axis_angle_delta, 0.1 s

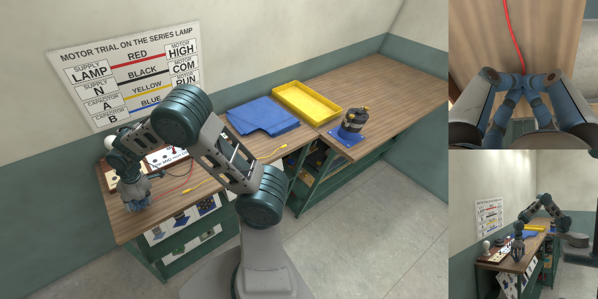R 488 240 28, 0 11 -99, -70 71 8, 4, tips 0 -10 155, 9 0 156, 0 12 157, -14 0 157. Base. Camera 11 128 749, 60 -29 -74, -44 -90 0

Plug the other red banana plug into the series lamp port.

position: 0.2 0.1 1.5; rotation: -0.76 -0.10 0.64 4.7; gripper: 0.0; thumb: 0.0 0.9 -0.5; index: -1.6 0.0 -1.0; middle: 0.0 -1.8 -1.1; ring: 1.8 0.0 -1.0
base: 0.0 0.0 0.0
